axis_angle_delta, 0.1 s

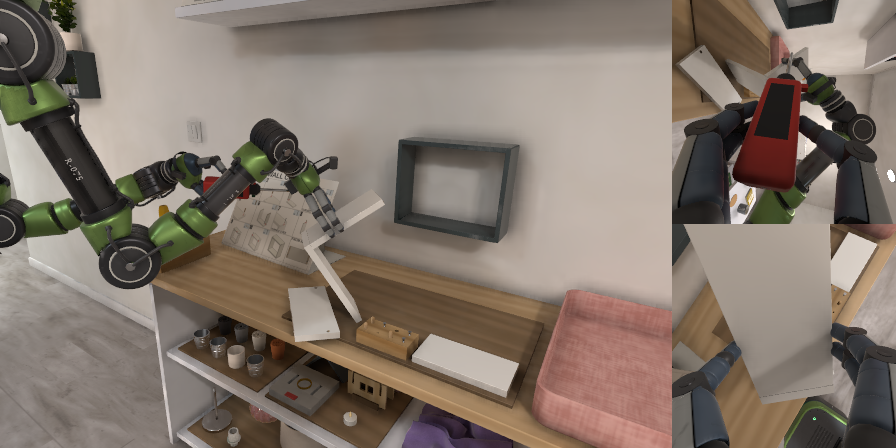R 553 -482 1032, 35 -42 -84, -80 -60 -4, 94, tips 0 -54 145, 12 55 147, -12 58 146. L 473 -226 1092, 29 -92 -26, -8 -29 95, 35, tips 0 20 142, 12 -32 147, -12 -32 147. Base. Camera -201 -1008 1314, 79 54 -30, 57 -82 1

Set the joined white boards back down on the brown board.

right position: -3.2 3.2 -1.4; rotation: -0.71 -0.70 0.04 11.4; gripper: 7.9; thumb: 0.0 4.2 -0.6; index: 0.0 -3.4 -0.2; middle: 0.0 -3.8 -0.3
left position: 0.2 0.9 0.3; gripper: 2.0; thumb: 0.0 -2.9 -1.4; index: 0.0 3.4 -1.2; middle: 0.0 3.4 -1.2
base: 0.0 0.0 0.0
